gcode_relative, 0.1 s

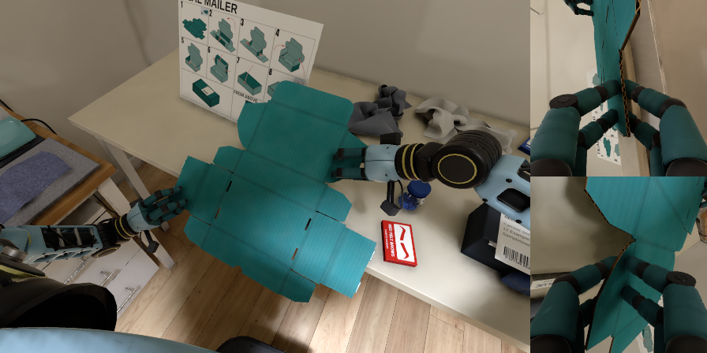R 511 -2 881, 29 69 -67, -53 69 49, 1, tips 19 -5 130, 19 12 130, -19 9 129, -19 -8 129. L 391 350 753, 68 -68 27, 43 6 -90, 0, tips 19 7 130, 19 -5 129, -19 -6 130, -19 6 130. Base. Head 20 52. Camera 121 27 1303, 58 21 -79, 34 -94 0

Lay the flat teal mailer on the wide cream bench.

T1 G91 G1 X0.0 Y0.0 Z0.0 A0.0 B0.0 C0.0 S0.0
T2 M100 (thumb) 0.0 10.6 5.1
T2 M100 (index) 0.0 -14.1 8.5
T2 M100 (middle) 0.0 -13.1 7.0
T2 M100 (ring) 0.0 17.1 12.1
